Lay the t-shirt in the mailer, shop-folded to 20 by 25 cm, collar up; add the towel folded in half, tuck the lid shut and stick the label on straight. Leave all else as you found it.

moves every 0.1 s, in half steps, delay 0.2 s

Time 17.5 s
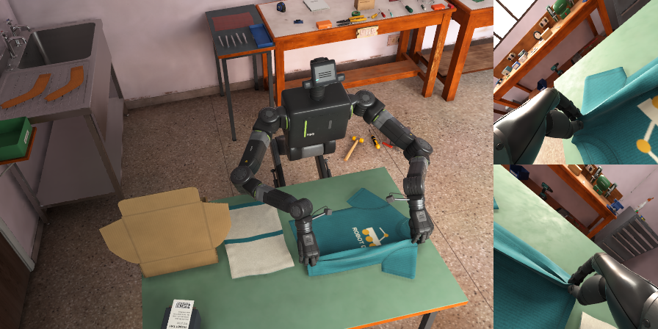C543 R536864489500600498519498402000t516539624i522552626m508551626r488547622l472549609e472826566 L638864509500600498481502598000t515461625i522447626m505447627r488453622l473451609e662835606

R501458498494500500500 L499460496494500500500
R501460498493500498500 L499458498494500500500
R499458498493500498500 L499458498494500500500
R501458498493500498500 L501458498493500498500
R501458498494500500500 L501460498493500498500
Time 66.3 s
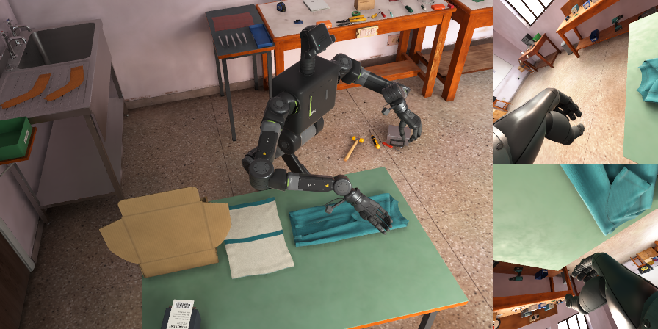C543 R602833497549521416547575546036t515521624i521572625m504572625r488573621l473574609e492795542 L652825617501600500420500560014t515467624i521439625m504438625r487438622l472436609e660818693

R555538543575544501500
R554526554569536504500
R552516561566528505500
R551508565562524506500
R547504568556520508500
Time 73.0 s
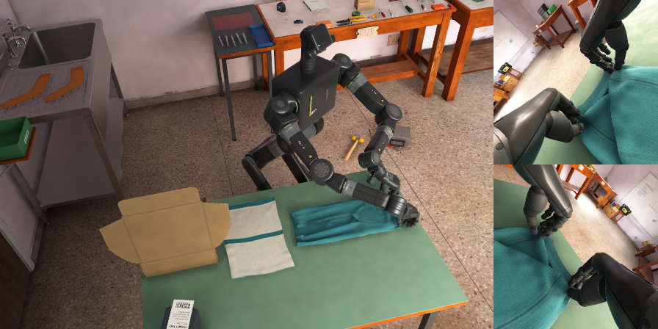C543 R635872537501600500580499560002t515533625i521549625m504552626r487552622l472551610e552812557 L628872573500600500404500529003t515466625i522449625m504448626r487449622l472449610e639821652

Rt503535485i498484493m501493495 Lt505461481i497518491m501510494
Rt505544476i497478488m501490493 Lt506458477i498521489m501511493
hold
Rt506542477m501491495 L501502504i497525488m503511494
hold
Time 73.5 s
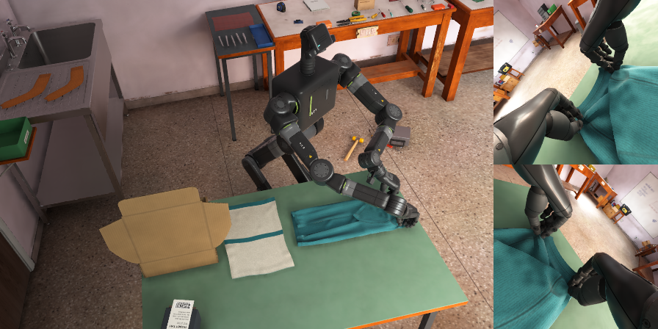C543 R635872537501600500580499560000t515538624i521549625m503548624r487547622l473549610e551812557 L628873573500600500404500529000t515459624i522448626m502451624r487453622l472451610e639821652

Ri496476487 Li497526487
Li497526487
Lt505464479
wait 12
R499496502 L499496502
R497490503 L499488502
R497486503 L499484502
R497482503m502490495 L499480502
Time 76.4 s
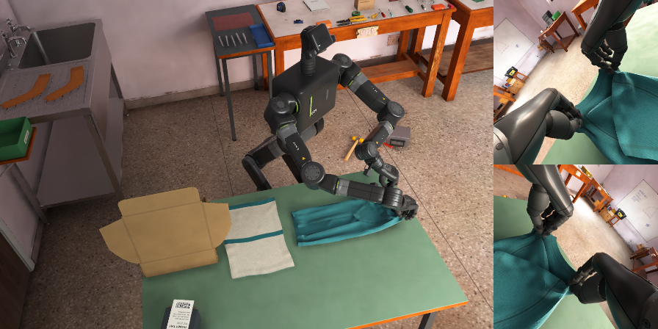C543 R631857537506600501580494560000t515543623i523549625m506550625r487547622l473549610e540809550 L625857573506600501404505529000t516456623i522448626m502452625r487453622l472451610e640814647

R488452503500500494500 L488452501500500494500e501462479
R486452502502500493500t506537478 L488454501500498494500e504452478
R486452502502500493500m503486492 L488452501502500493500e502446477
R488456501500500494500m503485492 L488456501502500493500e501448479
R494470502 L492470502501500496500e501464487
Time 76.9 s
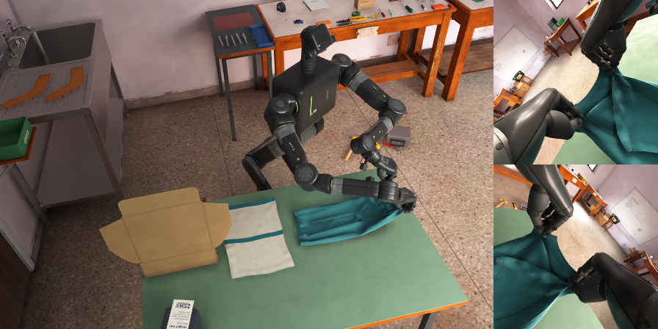C543 R629847537511599502579490560000t513547622i522548625m502551627r487547622l473549610e535807547 L623847573511599502405510529000t516456623i522448626m502452625r487453622l472451610e640807644

R497488503
R501496504502500499500
Rt507532480
L501498502
hold
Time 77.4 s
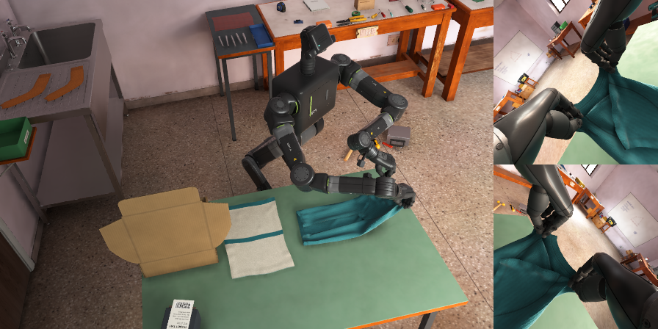C543 R628841537514599503579487560000t513549621i522547625m503552628r487547622l473549610e533806546 L621841573514599503405512529000t516456623i522448626m502452625r487453622l472451610e640800641

hold
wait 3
R492478502499502498500 L495478503499502498500e498480492
R484460502501502496500 L488458503500502494500e498452484
R480446501500502492500 L482444503500502492500e497432480
R478448502500502494500 L482448503500502494500e492430479
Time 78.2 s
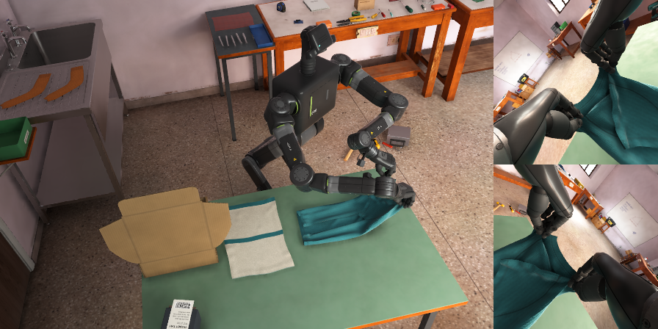C543 R627839537515599503579486559000t513549621i522547625m502552628r487547622l473549610e532806546 L621839573514599503405513530000t516456623i522448626m502452625r487453622l472451610e640799641

R480446501500504494500 L484446502500502494500e494430485
R482446503502504493500 L486448504502504493500e490432486
R482448503502504491500 L485448504502504493500e486436487
R482446503500502492500 L484446502502504493500e485438490
R480448501500502494500 L484448502500502494500e483438492
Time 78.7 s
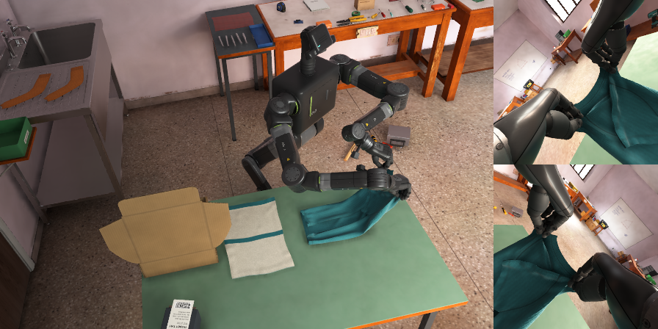C543 R622827537521598503580481557000t513549621i522547625m502552628r487547622l473549610e525803543 L617826573521598503407519532000t516456623i522448626m502453625r487453622l472451610e639782637

R480448503500502494500 L484448502500502492500e481442493
R480448503502504493500 L484448502500502492500e477444492
R480448503502502493500 L485448504502504493500e480446493
R480446501500502494500 L485446504502504493500e479448497
R482448503500502494500 L485448504500504494500e479450499
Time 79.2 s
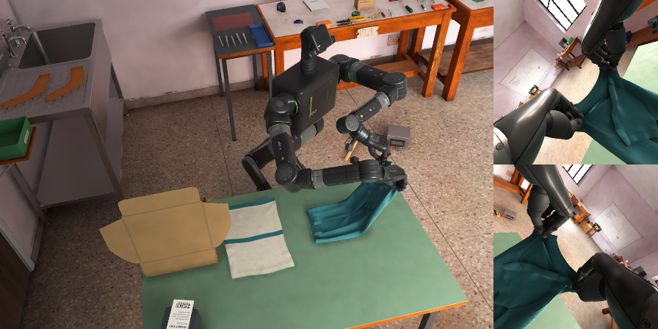C543 R618814537527596504580475555000t513549621i522547625m502552628r487547622l473549610e519800541 L613814573527596503409525534000t516456623i522448626m502453625r487453622l472451610e635767635

R485450506500504494500 L489450505500504494500e484458502
R488452507500506494500 L493452506500504494500e487460506
R488454507501506496500 L496454509501506496500e492464508
R488452507501506496500 L496452509499506496500e492462510
R488452509500506494500 L496452509499506496500e489454513
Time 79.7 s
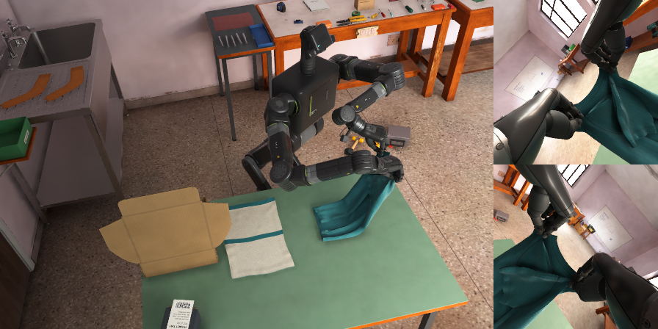C543 R614802537533594503580471552000t513549621i522547625m502552628r487547622l473549610e514797540 L611802573533594503412529538000t516456623i522448626m502453625r487453622l472451610e631756635

R488454509498506494500 L496452509498506494500e485450514
R488452507499506496500 L496452509500506494500e487458514
R488452507499506496500 L496452507501506496500e489464513
R490452509501506496500 L496454507501506496500e486460516
R489452507500506494500 L496452509498506494500e482452519
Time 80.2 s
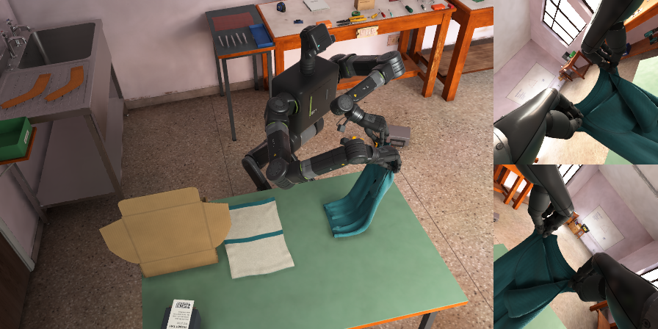C543 R611791538537593501581467548000t513549621i522547625m502553628r487547622l473549610e511793539 L610791575537593501416533542000t516455623i522447626m502452625r487453622l472451610e628745639

R488452509500506494500 L495454512498506494500e484458519
R486454510498506494500 L494452510499506496500
R488454509499506496500 L496454509501506496500m503510494
R489452507501506496500 L498452507500506494500e484466519
R489452507501506496500e489478499 L496454509500506494500e477456523
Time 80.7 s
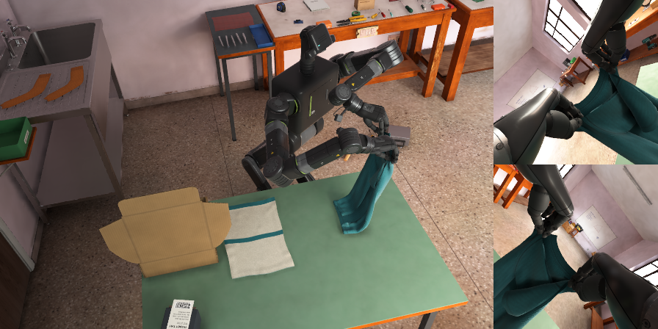C543 R608780540541591499582464544000t513549621i522547625m502553628r487547622l473549610e509789539 L609779576540591499419536547000t516455622i522447626m502452625r487453622l472451610e626735643

R488452509500506494500 L494454510499506496500e479462522
R486452510498506494500 L494452510499506496500
R488454509498506494500 L496452509499506496500
R489452507499506496500 L498452509500506494500
R490454509501508496500 L498454509500506494500
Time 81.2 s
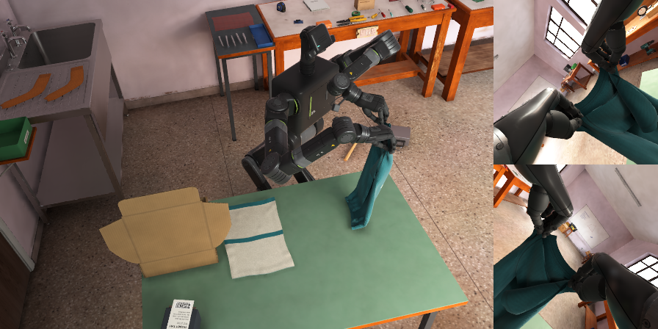C543 R605767541545589496583460539000t513549621i522547625m502553628r487547622l473549610e507784538 L608767578545589496424540551000t516455622i522447626m503452625r487453622l472451610e622726650

R492458515501510496500 L501458512499508496500e493472529
R493462520499512496500 L509462518499512498500e497464542
R496464524499512498500 L514466521499514498500e501462551
R498464525499514498500m503483490 L514466521499514498500e503466549
R498466525500514500500 L514466521500514500500e508476545
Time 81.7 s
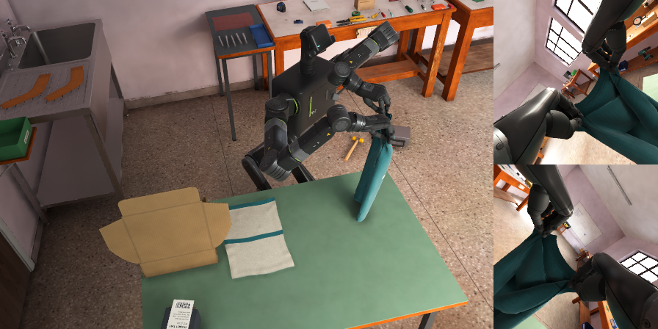C543 R603758543547588493584457533000t513550621i522547624m502553628r487547622l473549610e506780538 L609758579547588493429542556000t516455622i522448626m503452625r487453622l472451610e621720655

R498466523499514498500 L513466519500514500500e517486539
R498466523499514498500 L515466519499514498500
R498464523498514499500 L515466519498514499500
R498466525498514501500 L514466521498514499500
R498464525499512498500 L514464521499512498500
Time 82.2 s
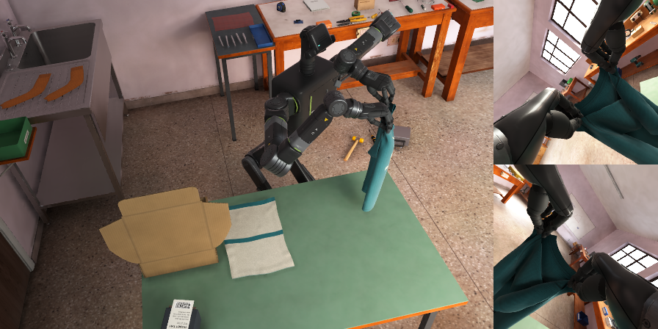C543 R603750548547587487587456522000t513550621i522547624m502553628r487547622l473549610e507775538 L612750583547587487437543564000t516455622i522448626m503452625r487453622l472451610e625715666

R498466525499514498500 L514464521499514498500
R496466524499514498500 L513466519500514500500
R496466524499514498500 L515466519500514500500
R498466525500514500500 L516468521499514498500e526510526
R503470528500514500500 L521472523499514498500
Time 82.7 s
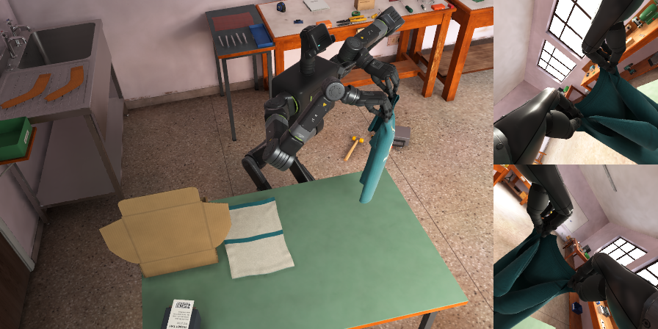C543 R602742553546587482589455512000t513550621i522547624m502553628r487547622l473549610e509768539 L616742587546587481445544571000t516454622i522448626m503452625r487453622l472451610e631715675

R507476533498516501500 L523478525500516500500
R510480537498516501500 L527480524500516500500
R510480537500518500500 L528482526500516500500
R510482537500518500500e520462511 L528482526500516500500
R508480537499518498500 L527482524498518501500
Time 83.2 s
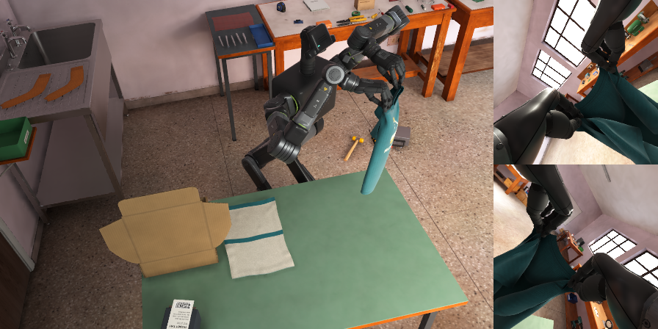C543 R603736560543587475590456501000t513550621i522546624m502553628r487547622l473549610e514761540 L621736592544587475455545578000t515454622i522448626m503452625r487453622l472451610e638718683

R508480537498516501500 L525482524498518501500
R510482537500516500500 L526482526500516500500
R510480537500516500500 L528480526500516500500
R510480537500516500500 L527480524500518500500
R509480535500518500500 L527482524500518500500
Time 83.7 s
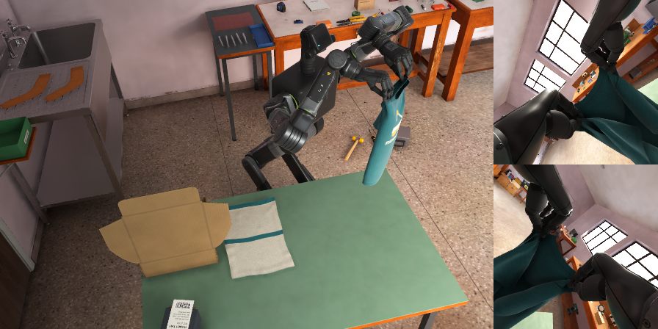C543 R605732568539587469589455488000t513551621i522546624m502553628r487547622l473549610e520752544 L628732597540586469467545583000t515454622i522448626m503451625r487453622l472451610e646723692

R509482533500516500500 L525482522500516500500
R504488524498510501500 L517488516
L506494507500504500500
hold
hold
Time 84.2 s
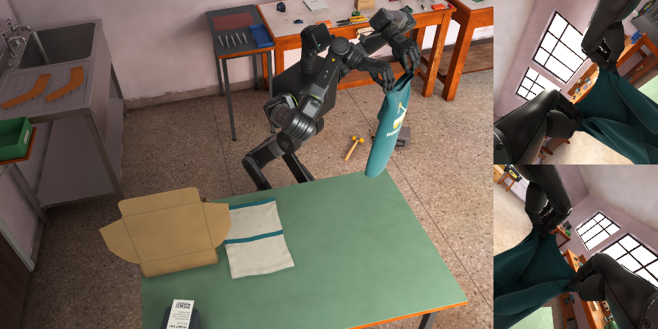C543 R608729575535587465587456478000t513551621i522546624m502554628r487547622l473549610e527743549 L634729602536586465477545586000t515454622i522448626m503451625r487453622l472451610e652729700

hold
hold
hold
L497498503
L497498503
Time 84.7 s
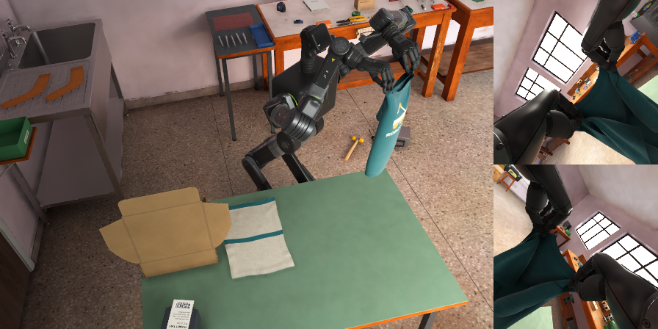C543 R607729575535587464587456478000t513551621i522546624m502554628r487547622l473549610e527743549 L633729601536587465477545587000t515454622i522448626m503451625r487453622l472451610e652729700

hold
hold
hold
hold
hold
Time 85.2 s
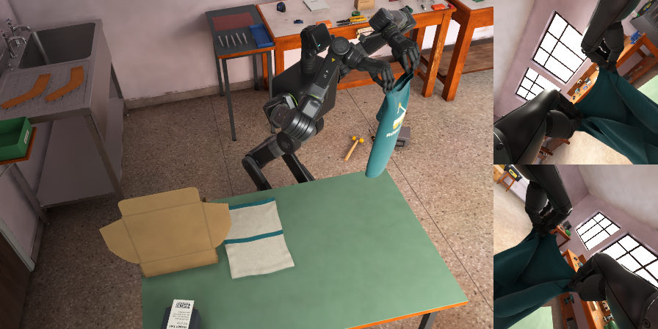C543 R607729575535587464587456478000t513551621i522546624m502554628r487547622l473549610e527743549 L633729602536586465477545587000t515454622i522448626m503451625r487453622l472451610e652729700

hold
hold
hold
hold
hold
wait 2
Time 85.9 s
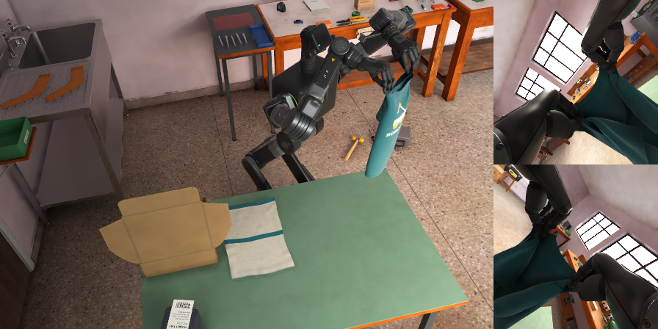C543 R607729575535587464587456478000t513551621i522546624m502554628r487547622l473549610e527743549 L633729602536587465477545587000t515454622i522448626m503451625r487453622l472451610e652729700

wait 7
B499499499
B497495497
B495489493
B492482490
R489496497501500498500 B489476486
B485470482
B482465478
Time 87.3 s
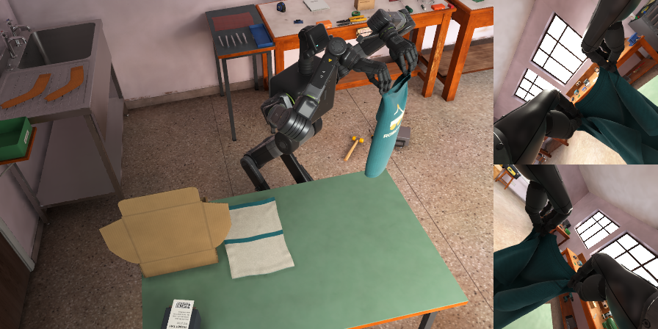C543 R601729572534587464586456476000t513551621i522546624m502554628r487547622l473549610e516743546 L627729598535587464479545587000t515454622i522448626m503451625r487453622l472451610e646729694

R494498502 B480460476
B478455473
B475450470
B473447468
B471443466
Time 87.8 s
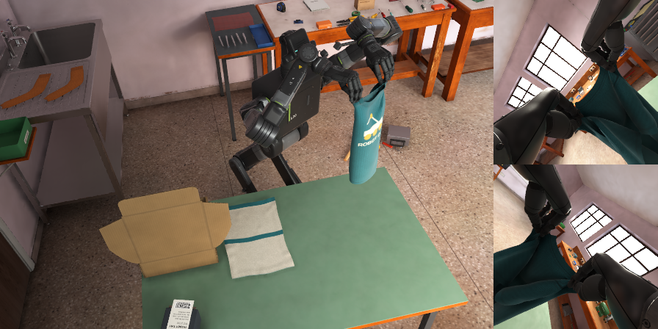C543 R574729562532587461584455469000t513551621i522546624m502554628r487547622l473549610e491743543 L603729586532586461486545588000t515454622i522448626m503451625r487453622l472451610e630729681

B469440463
B468438462
B467436461
B466435460
B465434459
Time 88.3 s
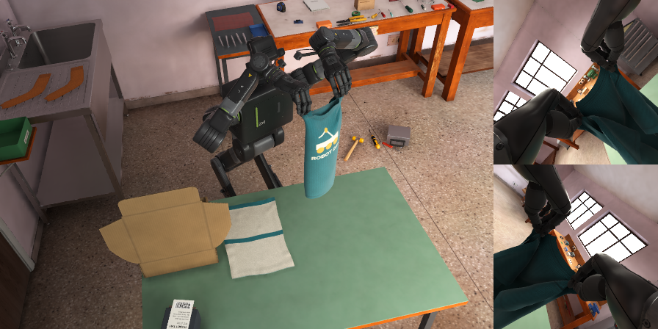C543 R528729548527587458579455459000t513551621i522546624m502554628r487547622l473549610e443743541 L559729568527587458497545589000t515454622i522448626m503451625r487453622l472451610e599729660

B465433459
B466433459
B466433459
B466435460
B468437462
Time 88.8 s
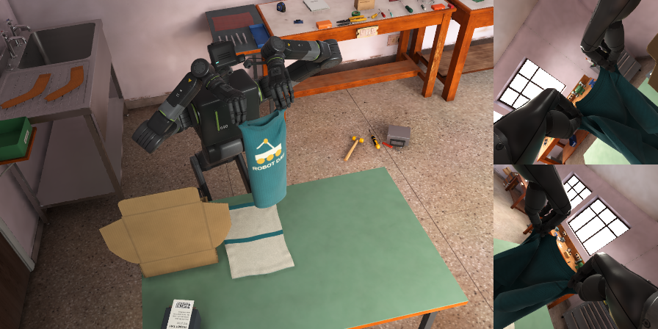C543 R473729541520587454572455447000t513551621i522546624m502554628r487547622l473549610e389743546 L507729556520587454510545589000t515454622i522448626m503451625r487453622l472451610e561729641

B469440464
B471443465
B472446467
B475449469
B477455473
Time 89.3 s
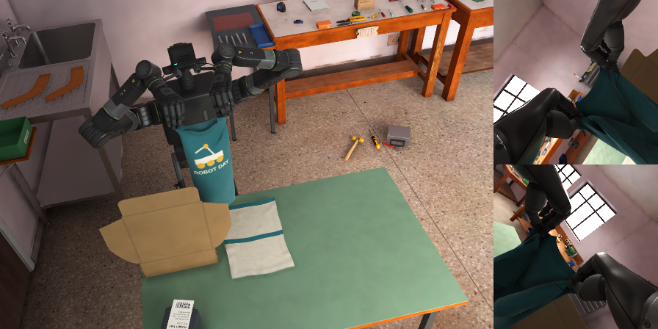C543 R421729541514587452564455438000t513551621i522546624m502554628r487547622l473549610e339743558 L457729552514587452523545587000t515454622i522448626m503451625r487453622l472451610e522729628

B479459475
B482464478
B485469481
B487474485
B490481488
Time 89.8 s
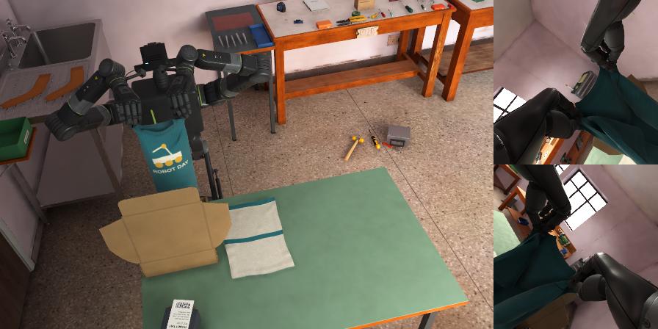C543 R384729546509586451558455432000t513551621i522546624m502554628r487547622l473549610e304743571 L421729553509586451531545584000t515454622i522448626m503451625r487453622l472451610e494729622

B494487492
B497493496
hold
hold
hold
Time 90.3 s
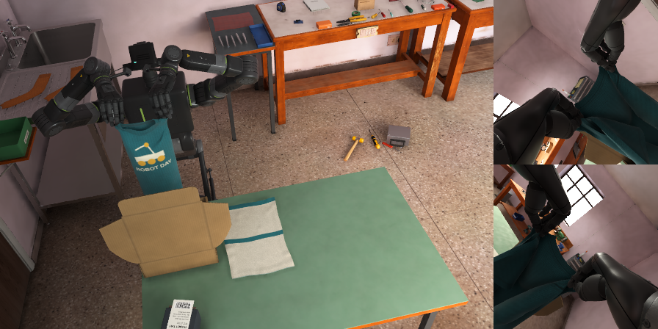C543 R370729549507586450555455430000t513551621i522546624m502554628r487547622l473549610e291743577 L407728555507586450534545583000t515454622i522448626m503451625r487453622l472451610e482729621

hold
hold
hold
hold
hold
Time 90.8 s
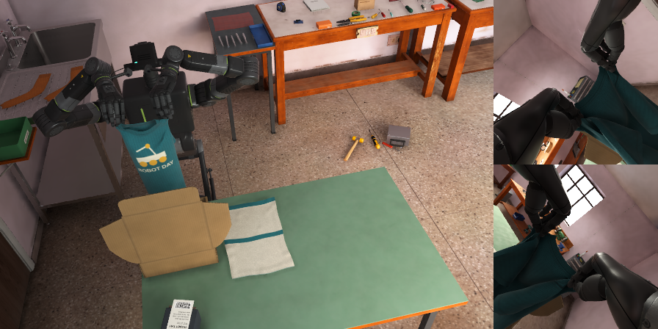C543 R371729549507587450555455430000t513551621i522546624m502554628r487547622l473549610e291743577 L408729554507587450534545583000t515454622i522448626m503451625r487453622l472451610e482729621

hold
hold
hold
hold
hold
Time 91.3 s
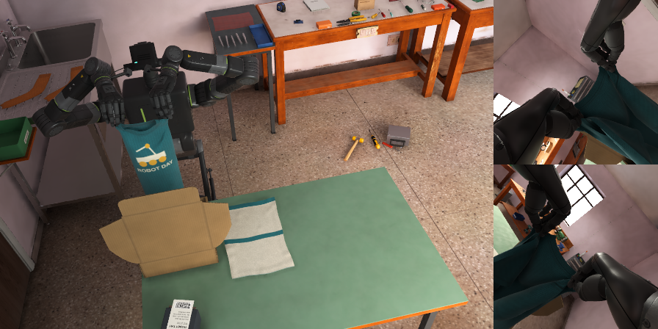C543 R371729549507587450555455430000t513551621i522546624m502554628r487547622l473549610e291743577 L408729554507587450534545583000t515454622i522448626m503451625r487453622l472451610e482729621

Ri496480489
hold
hold
hold
hold
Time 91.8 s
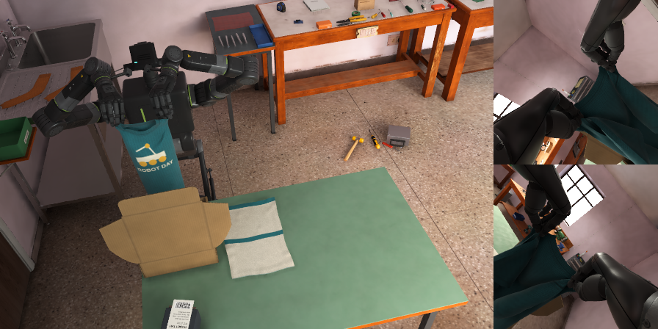C543 R371729549507587450555455430000t513551621i522546624m502554628r487547622l473549610e291743577 L408729554507587450534545583000t515454622i522448626m503451625r487453622l472451610e482729621

hold
hold
hold
hold
hold
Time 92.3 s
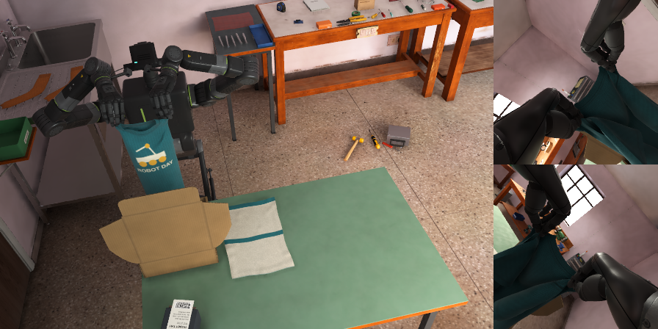C543 R371729549507587450555455430000t513552621i522546624m502554628r487547622l473549610e291743577 L408729554507587450534545583000t515454622i522448626m503451625r487453622l472451610e482729621

hold
hold
hold
hold
hold
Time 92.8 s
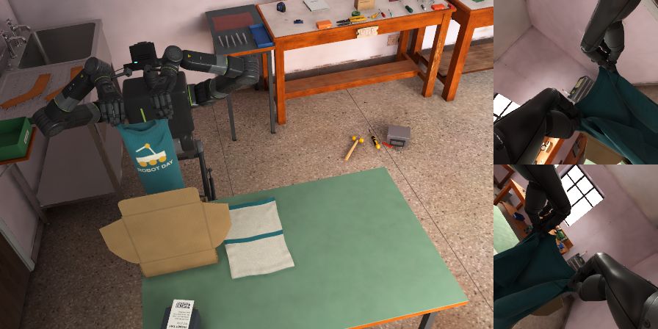C543 R371729549507587450555455430000t513552621i522546624m502554628r487547622l473549610e291743577 L408729554507587450534545583000t515454622i522448626m503451625r487453622l472451610e482729621

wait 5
R502504493500498500500 L503504495500498500500
R507508486500496500500 L504508491500496500500
R509512479500494500500 L505512486500494500500
R509510479500492500500 L507510486500494500500
R507510480500494500500 L507510486500494500500
R507510481500494500500 L505510488500494500500
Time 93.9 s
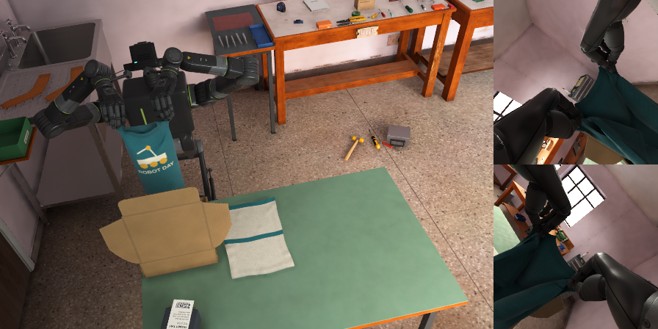C543 R372730546508587451557455431000t513552621i522546624m502554628r487547622l473549610e291745576 L408730552508587451532545583000t515454622i522448626m503451625r487453622l472451610e482729620

R505520488 L502520493
R501530498 L502530499
R499536502 L501536502
R499536502 L501534502
R501536502 L499536502
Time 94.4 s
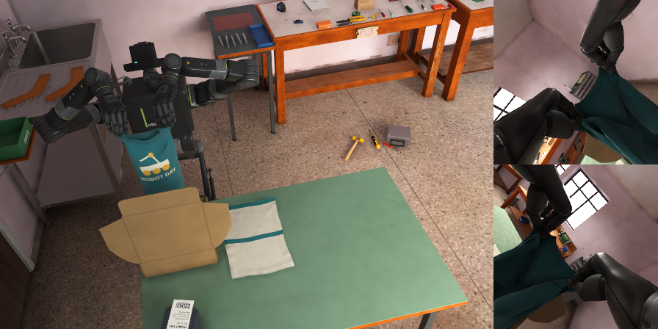C543 R374735542510587451560456433000t513552620i522546624m502554628r487547622l473549610e290749574 L410735550510587451529544585000t515454622i522448626m503451625r487453622l472451610e482731619

R501536502 L501536502
R501536502 L499536504e509510502
R499534504 L499534504e509508502
R497528511 L498530509
R496524518 L498526515502500499500
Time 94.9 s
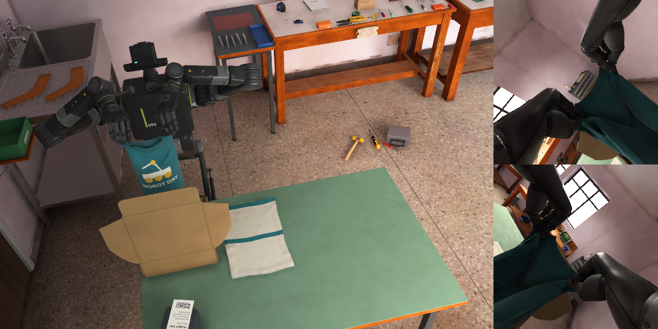C543 R374746542510587451560455433000t513552620i522546624m502554628r487547622l473549610e287756573 L410746550510587451529545585000t515454622i522448626m503451625r487453622l472451610e485735618

R495524520502500501500 L497524521
R495522520 L496522522502500501500
R496522522502500501500 L496522522
R497522521 L495522520502500499500
R497524521502500499500 L495522520502500499500
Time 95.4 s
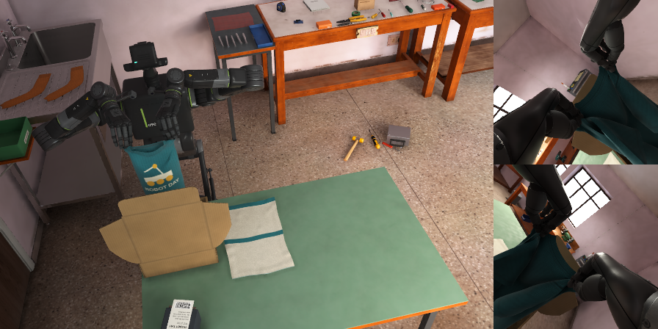C543 R373752545510587452560456433000t513552620i522546624m502554628r487547622l473549610e285758573 L409752553510587452529544585000t515454622i522448626m503451625r487453622l472451610e487736618

R495524520502500501500 L495522520
R495522520 L496524522502500501500
R495522520502500501500 L497522519
R497520513e488506503 L499520513502500499500
R499516504e493502504 L499516504
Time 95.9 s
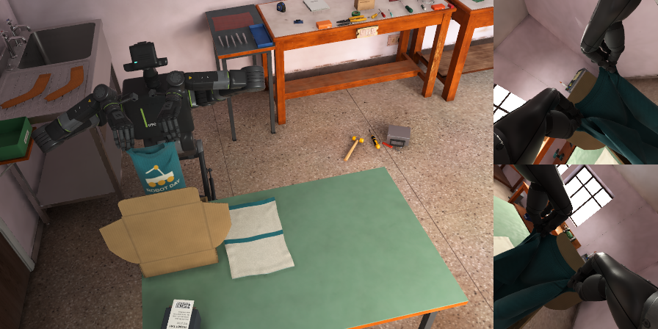C543 R372758550509588453560458432000t513552620i522546624m502554628r487547622l473549610e283760573 L408758557510588453529543586000t515454622i522448626m503451625r487453622l472451610e488737618

R500514500 L500514500e501500502
R500514500 L500514500
R500514500 L500512500
R502514499 L500516500
R504518491 L502518491
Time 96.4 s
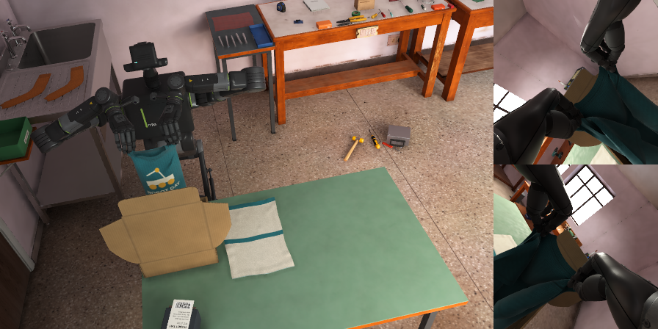C543 R372763551509588454560458432000t513552620i522546624m502554628r487547622l473549610e282762574 L408763559510588454529542586000t515454622i522448626m503451625r487453622l472451610e488738619

R503522481498500499500 L506522482498500501500
R503526474 L506524476
R505524474498500499500 L505526474498500499500
R506524476498500499500 L505524474498500499500
R506524476 L506524476496500499500
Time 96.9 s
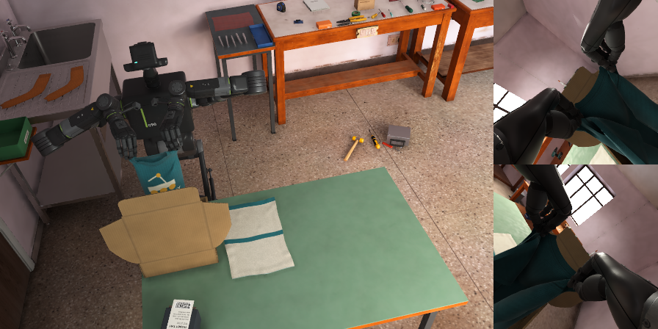C543 R372768548509588453560457432000t513552620i522546624m502554628r487547622l473549610e281766574 L409768555510588453529543586000t515454622i522448626m503451625r487453622l472451610e489741617

R504524478496500499500 L504524476
R506524478 L504526476
R506524476 L506524476498502499500
R506524476498500501500 L506524476496502499500
R506524476496500499500 L506524476
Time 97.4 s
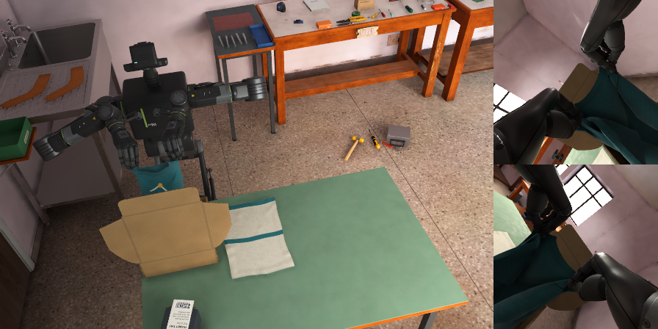C543 R374775541510587451560455433000t513552620i522546624m502554628r487547622l473549610e281772573 L410775548510587452529544585000t515454622i522448626m503451625r487453622l472451610e489747613

R506524476 L506524478496500501500e498514492
R504524476 L504524478
R504524478498500499500 L504524478498500499500
R504524478496500499500 L504524476498500499500
R506524476 L506524476496500499500
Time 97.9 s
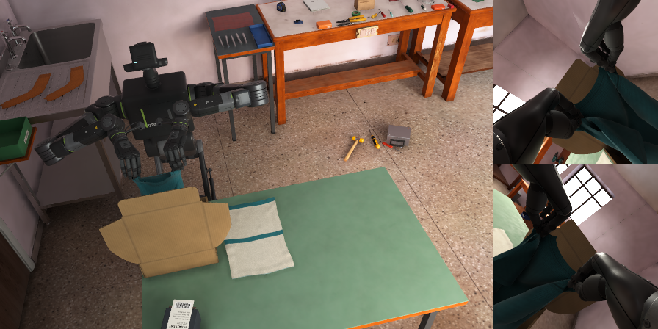C543 R375781534510586449560454434000t513552620i522546624m502554628r487547622l473549610e281777572 L411781542510586449529546584000t515454622i522448626m503451625r487453622l472451610e490750611

R504524476 L506524476
R506524476498500499500 L506524478
R506524476496500499500 L506524478498500499500
R506524476 L506524476496500499500
R504524478 L506524476
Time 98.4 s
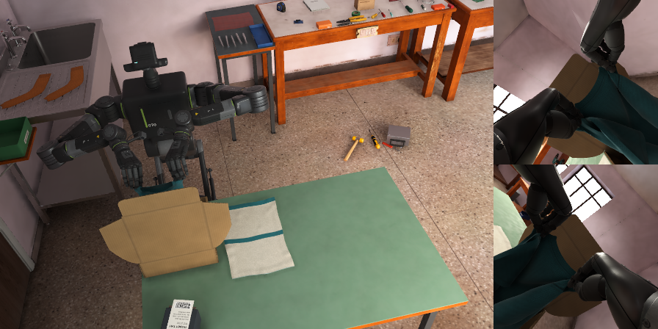C543 R377788527511584447559452435000t513552620i522546624m502554628r487547622l473549610e281783572 L413788535511585448530548583000t515454622i522448626m503451625r487453622l472451610e490756608

R504524476498500499500 L504524476e495512491
R506524476 L506524476498500499500
R504524478496500499500 L504522478496500499500
R503514487 L503514487
hold
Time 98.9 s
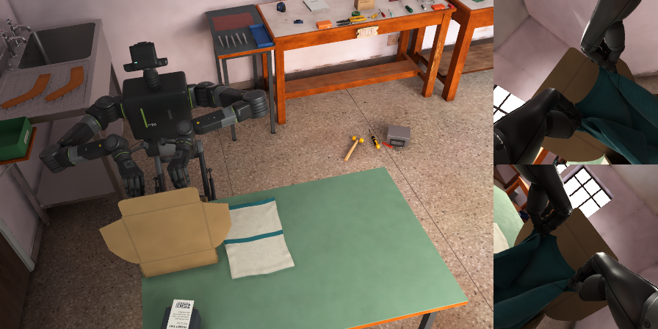C543 R378795520511583446559451436000t513552620i522546624m502554628r487547622l473549610e282787572 L414795528511583446530549582000t515454622i522448626m503451625r487453622l472451610e489760606

hold
hold
hold
hold
hold
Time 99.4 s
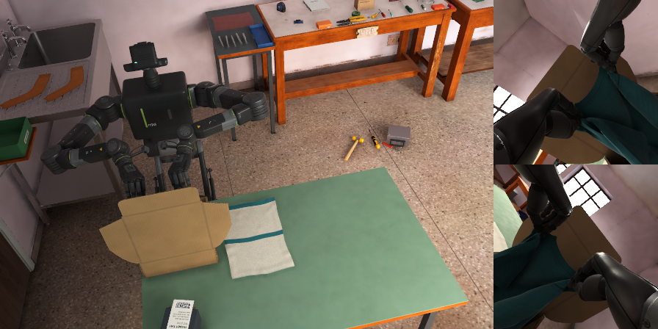C543 R378796519511583445559450437000t513552620i522546624m502554628r487547622l473549610e282788572 L414796526511583445530550581000t515454622i522448626m503451625r487453622l472451610e489761605

hold
Rt507528482
hold
hold
hold
